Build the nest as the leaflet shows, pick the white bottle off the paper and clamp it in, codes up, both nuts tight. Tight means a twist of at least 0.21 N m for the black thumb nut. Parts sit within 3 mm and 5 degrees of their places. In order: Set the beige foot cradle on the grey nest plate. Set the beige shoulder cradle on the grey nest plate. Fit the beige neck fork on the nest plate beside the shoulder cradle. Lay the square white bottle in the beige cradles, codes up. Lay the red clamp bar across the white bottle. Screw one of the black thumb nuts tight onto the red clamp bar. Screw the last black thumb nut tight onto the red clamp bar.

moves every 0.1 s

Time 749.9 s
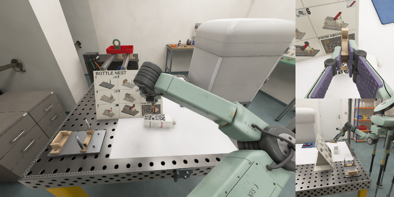C534 R507578370510575565599500484011e578563297 E500534

R451514477500494500500e485478514
R450514476500494500500e481483520
R450514476499494501500
R452514477499494501500
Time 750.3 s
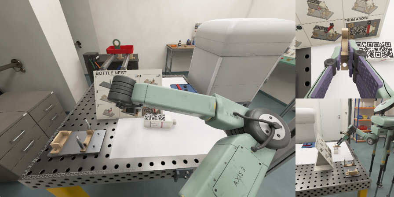C534 R488583361506575566600500491011e570555305 E500534

R450514476500493500500
R451513477500494500500
R451514476499494500500
R451514476499494500500
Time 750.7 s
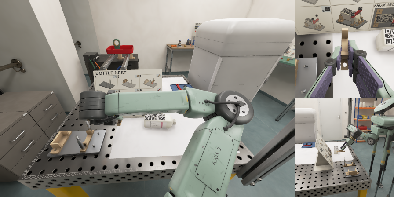C534 R465589350500575566600500501011e555549317 E500534

R452515475500494501500
R454517475500496501500e451496527
R457519475e447503528
R463518477499499500500e451504523
